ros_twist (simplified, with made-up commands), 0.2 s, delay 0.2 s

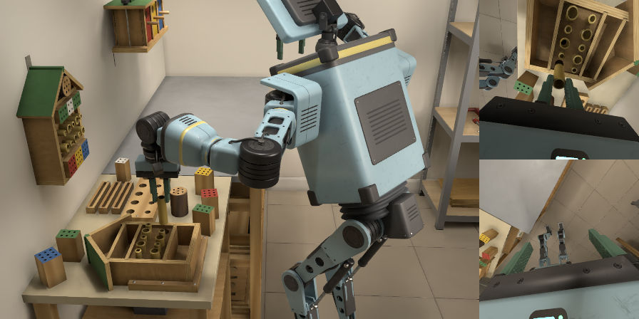R 399 -166 1175, 0 0 -100, 0 -100 0, 110. L 171 613 963, 0 0 -100, 72 69 0, 23. Base. Camera -837 1251 1665, 66 -61 -45, -68 -73 -1

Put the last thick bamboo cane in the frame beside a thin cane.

right_twist: {linear: {x: 0.000, y: 0.000, z: 0.000}, angular: {x: 0.00, y: 0.00, z: 0.00}}
right_gripper: {position: 0.110}
left_twist: {linear: {x: -0.003, y: 0.000, z: -0.074}, angular: {x: 0.00, y: 0.04, z: -0.04}}
left_gripper: {position: 0.001}
cmd_vel: {linear: {x: 0.000, y: 0.000}, angular: {z: 0.00}}
